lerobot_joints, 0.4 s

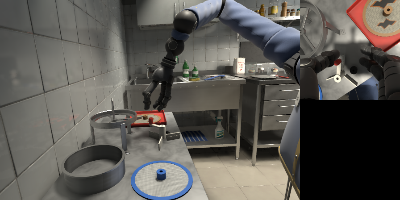R joints 136 39 -120 134 -61 4 -66, 643 -134 946, 37 10 -92, -32 -92 -23, 46, tips 0 -35 176, 15 33 178, -15 33 178. Torso joints 487. Camera 345 583 1147, 39 -89 -22, -92 -39 -5
{"j1.pos": 136.1, "j2.pos": 38.6, "j3.pos": -119.6, "j4.pos": 133.7, "j5.pos": -61.4, "j6.pos": 4.2, "j7.pos": -65.8, "grip.pos": 30, "thumb_x.pos": 0.0, "thumb_y.pos": -35.0, "thumb_z.pos": 176.5, "index_x.pos": 15.2, "index_y.pos": 33.0, "index_z.pos": 178.0, "middle_x.pos": -15.2, "middle_y.pos": 33.2, "middle_z.pos": 177.9, "t1.pos": 487.3}

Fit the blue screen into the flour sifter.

{"j1.pos": 137.0, "j2.pos": 29.7, "j3.pos": -114.9, "j4.pos": 137.4, "j5.pos": -59.6, "j6.pos": 4.0, "j7.pos": -61.6, "grip.pos": 30, "thumb_x.pos": 0.0, "thumb_y.pos": -34.8, "thumb_z.pos": 176.1, "index_x.pos": 15.2, "index_y.pos": 33.5, "index_z.pos": 177.5, "middle_x.pos": -15.2, "middle_y.pos": 33.7, "middle_z.pos": 177.7, "t1.pos": 487.8}
